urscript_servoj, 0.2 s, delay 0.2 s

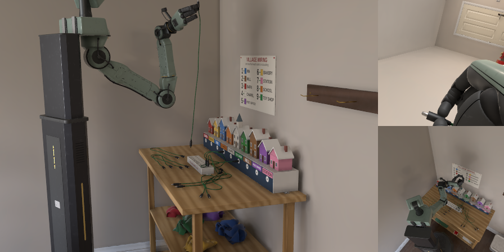R joints 24 52 135 -65 -73 99, 427 -372 840, 58 -70 42, -77 -63 0, 0, tips 23 43 129, 25 66 131, 8 54 76, -13 52 67. Torso joints 691. Base. Camera -1096 -1793 613, 70 69 -17, 70 -71 -2
servoj([0.4136, 0.9019, 2.3512, -1.1290, -1.2773, 1.7325])
rq_move(255)
set_thumb([0.023, 0.043, 0.129])
set_index([0.025, 0.066, 0.131])
set_middle([0.008, 0.054, 0.076])
set_ring([-0.013, 0.052, 0.067])
set_torso([0.691])
set_base([0.000, 0.000, 0.0000])

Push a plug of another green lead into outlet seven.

servoj([0.4188, 0.9090, 2.3511, -1.1149, -1.2757, 1.7330])
rq_move(254)
set_thumb([0.024, 0.052, 0.125])
set_index([0.027, 0.056, 0.125])
set_middle([0.008, 0.054, 0.075])
set_ring([-0.013, 0.053, 0.066])
set_base([0.000, 0.000, 0.0002])
